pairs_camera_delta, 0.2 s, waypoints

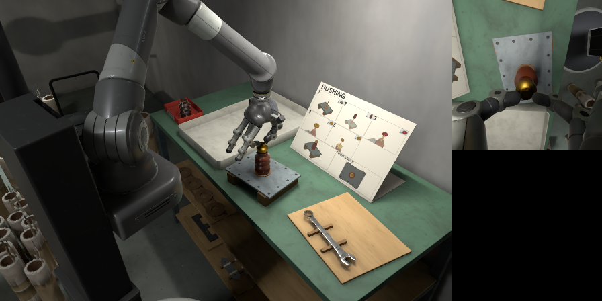R 128 -25 1243, 6 82 58, -84 35 -41, 18, tips 0 -22 158, 30 119 162, 0 19 160, -30 117 163. Base. Camera 885, -6 -81 -58

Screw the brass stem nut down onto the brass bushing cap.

position x=+0 y=+1 z=-1 rotation rx=-1.4 ry=-21.8 rz=-15.5 grip=+1 thumb thumb_x=+0 thumb_y=+0 thumb_z=+0 index index_x=+0 index_y=+5 index_z=-4 middle middle_x=+0 middle_y=+0 middle_z=+0 ring ring_x=+0 ring_y=+7 ring_z=-5 | base forward=+0 left=+0 turn_left=+0.0
